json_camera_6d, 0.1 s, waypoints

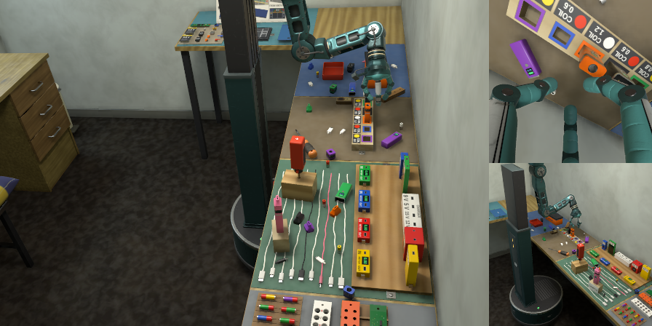R 499 -241 1890, 17 82 55, 16 -58 80, 39, tips 0 -28 153, 24 14 152, -24 14 152. Base. Camera 1148, -10 -79 -61
{"arm": {"position": [0.499, -0.241, 1.890], "rotation": [-0.972, 0.047, 0.231, 0.162, -0.577, 0.800], "gripper": 0.039, "thumb": [0.000, -0.028, 0.153], "index": [0.024, 0.014, 0.152], "middle": [-0.024, 0.014, 0.152]}, "base": [0.000, 0.000, 0.000]}

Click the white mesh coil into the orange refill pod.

{"arm": {"position": [0.589, -0.193, 1.901], "rotation": [-0.974, 0.164, 0.155, 0.038, -0.560, 0.827], "gripper": 0.038, "thumb": [0.000, -0.027, 0.153], "index": [0.024, 0.014, 0.153], "middle": [-0.024, 0.014, 0.152]}, "base": [0.000, 0.000, 0.000]}
